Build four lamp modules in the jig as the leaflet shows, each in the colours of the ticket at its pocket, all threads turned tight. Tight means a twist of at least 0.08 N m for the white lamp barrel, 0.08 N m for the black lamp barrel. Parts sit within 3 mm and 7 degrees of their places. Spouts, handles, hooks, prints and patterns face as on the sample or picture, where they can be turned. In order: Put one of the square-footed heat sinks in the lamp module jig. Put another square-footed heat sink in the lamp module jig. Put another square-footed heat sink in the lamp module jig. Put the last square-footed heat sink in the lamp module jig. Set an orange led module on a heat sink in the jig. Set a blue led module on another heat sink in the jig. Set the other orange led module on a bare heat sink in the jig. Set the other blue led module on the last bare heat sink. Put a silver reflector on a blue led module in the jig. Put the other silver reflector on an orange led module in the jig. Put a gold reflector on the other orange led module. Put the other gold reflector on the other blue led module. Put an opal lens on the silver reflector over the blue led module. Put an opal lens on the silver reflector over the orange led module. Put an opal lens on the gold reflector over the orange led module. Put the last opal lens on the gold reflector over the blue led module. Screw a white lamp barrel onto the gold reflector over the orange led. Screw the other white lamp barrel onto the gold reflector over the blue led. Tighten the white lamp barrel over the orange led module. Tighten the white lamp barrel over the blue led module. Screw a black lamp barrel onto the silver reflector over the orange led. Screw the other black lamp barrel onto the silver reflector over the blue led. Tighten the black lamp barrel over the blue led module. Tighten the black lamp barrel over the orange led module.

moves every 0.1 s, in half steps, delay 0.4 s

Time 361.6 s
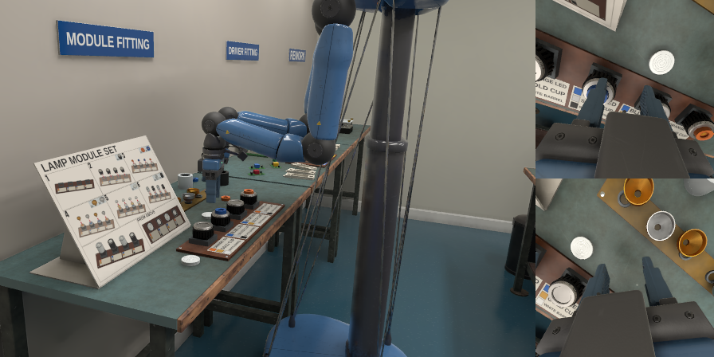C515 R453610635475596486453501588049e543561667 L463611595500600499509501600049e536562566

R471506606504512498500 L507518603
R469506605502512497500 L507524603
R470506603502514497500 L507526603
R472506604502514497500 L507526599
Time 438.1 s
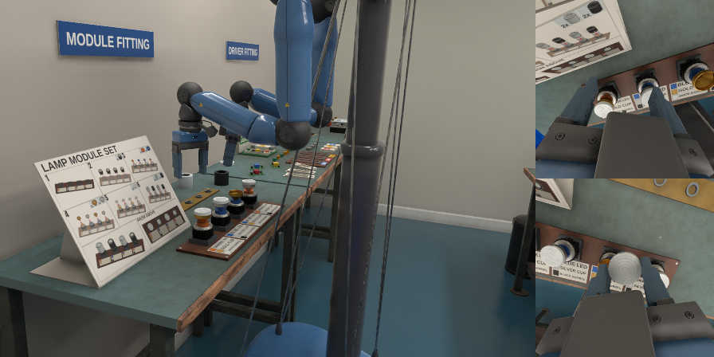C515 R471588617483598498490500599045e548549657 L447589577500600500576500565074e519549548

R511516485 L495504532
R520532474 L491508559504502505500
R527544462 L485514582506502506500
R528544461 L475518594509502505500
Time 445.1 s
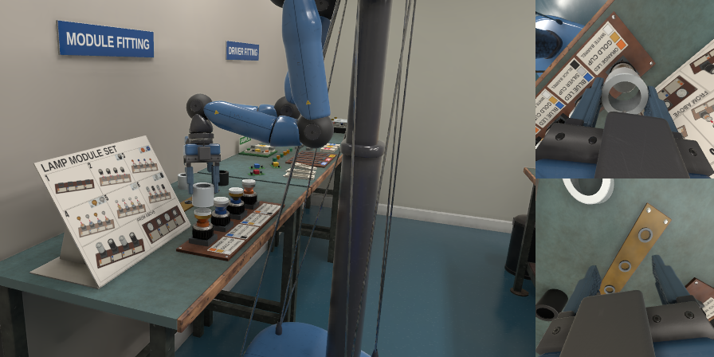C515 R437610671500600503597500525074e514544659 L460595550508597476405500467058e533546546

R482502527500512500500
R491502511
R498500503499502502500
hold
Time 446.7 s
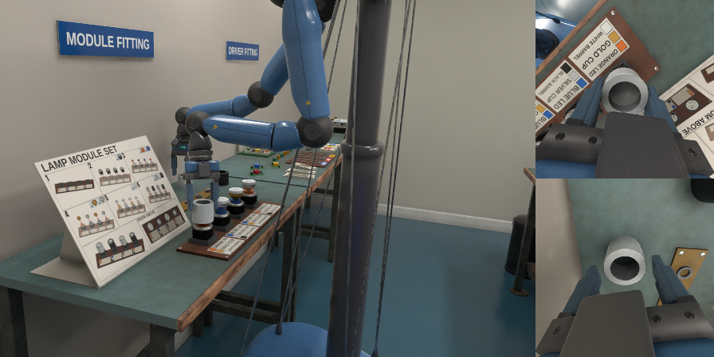C515 R424621691500600499600500492074e495534669 L460608550509597476406500467058e533547546

hold
hold
R500500500501500498473 L500506500502500501511
R500502500
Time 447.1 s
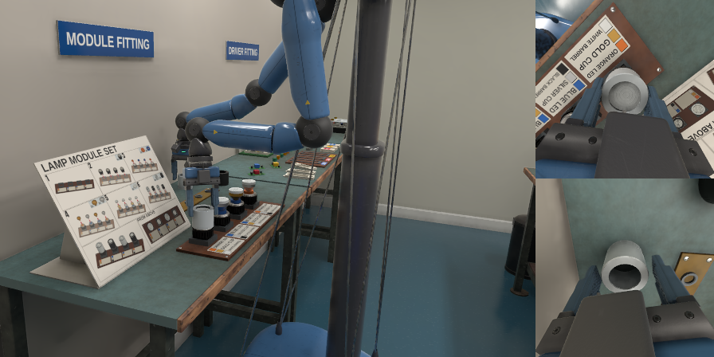C515 R424624691500600499600500492074e494533669 L460610550509596475406500467059e532547546

hold
hold
hold
hold
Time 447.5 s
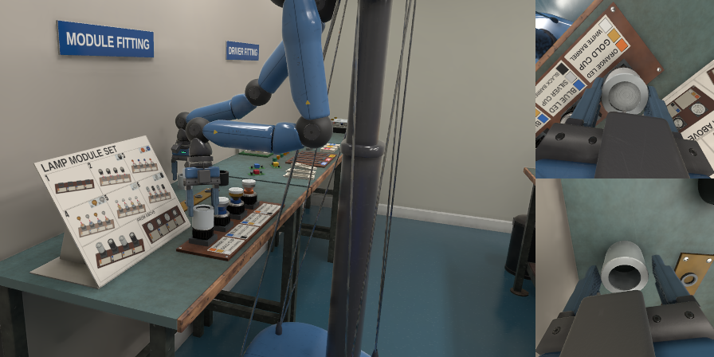C515 R424624691501600500600499492074e493533669 L460611550509597475406500467063e532547546

hold
hold
hold
hold
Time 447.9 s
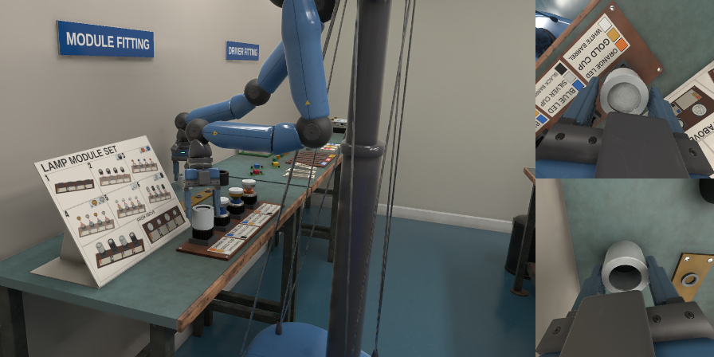C515 R424624691501600500600499492058e493533669 L460611550508597476406500467070e532547546

R500492500499494502500 L500500500510500503500
R500482500499486502500 L500500500519500507500
R503468499500476500500 L500498500521500508500
R503454499500466500500 L499498502521500508500
R502450497500452500500 L499500502521500508500
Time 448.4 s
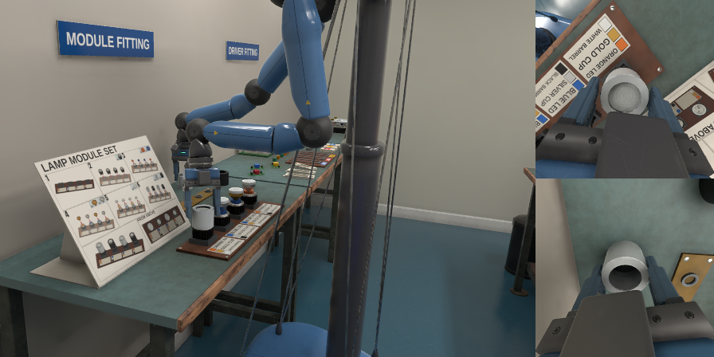C515 R424624691500600500600500494058e494533669 L460611550507597479405500467070e534546546

R505452491501440498500 L499500502518496508500
R514458476501426498500 L502500501511484504500
R526466460500414500500 L500500500504468500500
R535476448500404500500 L500500500502446501500
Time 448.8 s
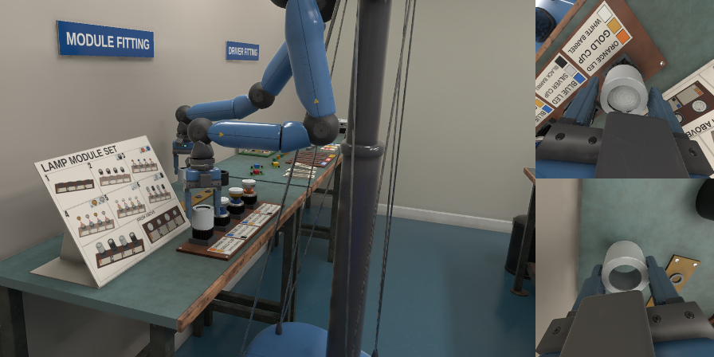C515 R424615690500600499598500520058e498536668 L460611550502600495406500467070e538545550

R540482440500396500500 L501500498500428500500
R542486436500392500500 L503498499500422500500
R541488438500392500500 L500498500500422500500
R541488438500392500500 L500500500500420500500
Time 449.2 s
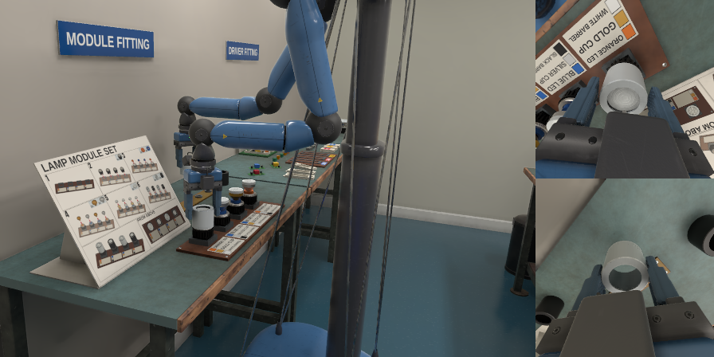C515 R429607683500600500567500575058e506541663 L459611551500600500416500445070e539545551

R541488438499392497500 L500500500500426500478
R541488438499392497500 L500500500500450500500
R541488438500392500500 L500500500500478500500
R541490438500392500500 L500500500500494500500
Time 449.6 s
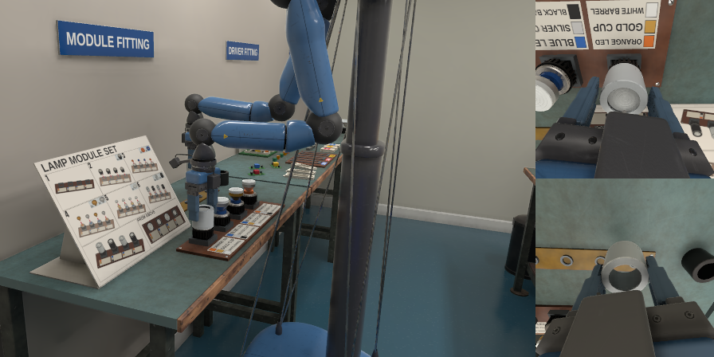C515 R438604669499600500491500600058e518546657 L460611550500600500462500407070e539545551

R541490438500392500500
R542488436498392499500
R542488436498392499500
R541488438500392500500
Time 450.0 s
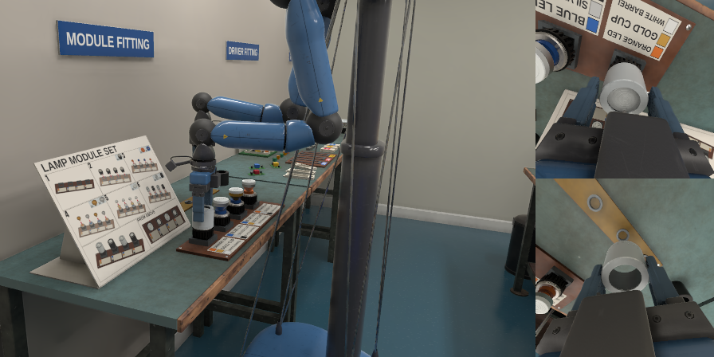C515 R447602655500600500420500561058e527548654 L460611550500600500485500401059e539545551

R541488438500390500500
R541488438498390499500
R541488438498392499500
R541490438500394500500
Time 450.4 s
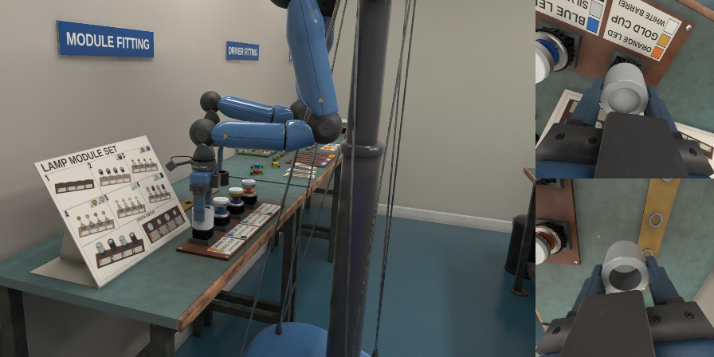C515 R456599641500600500402500483058e535549652 L460611550500600500485500401059e539545551

R541490438500394500500
R541492438498400499500
R541494438498410499500
R537494440500422500500
